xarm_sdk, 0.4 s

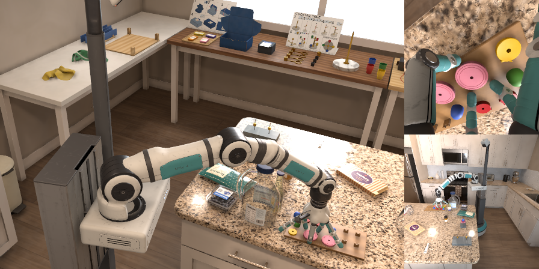R 702 297 24, 0 0 -100, 17 98 0, 63, tips 0 -40 147, 113 -37 129, 24 32 146, -23 32 146, -111 -36 131. Base. Camera 443 -981 1204, -12 84 -52, 98 17 4
arm.set_servo_cartesian([702.1, 297.1, 24.2, -180.0, 0.1, 170.0])
arm.set_gripper_position(340)
arm.move_thumb(0.0, -39.8, 146.5)
arm.move_index(112.6, -37.0, 129.1)
arm.move_middle(23.6, 31.8, 146.0)
arm.move_ring(-23.3, 31.9, 146.1)
arm.move_little(-111.4, -36.1, 130.6)
base.move(0.0, 0.0, 0.0)

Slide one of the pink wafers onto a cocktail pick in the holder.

arm.set_servo_cartesian([701.7, 296.4, 21.9, -179.9, 0.1, 170.0])
arm.set_gripper_position(237)
arm.move_thumb(0.0, -27.8, 146.5)
arm.move_index(112.6, -37.1, 129.1)
arm.move_middle(16.6, 23.2, 146.3)
arm.move_ring(-16.8, 22.8, 146.5)
arm.move_little(-113.2, -36.6, 128.8)
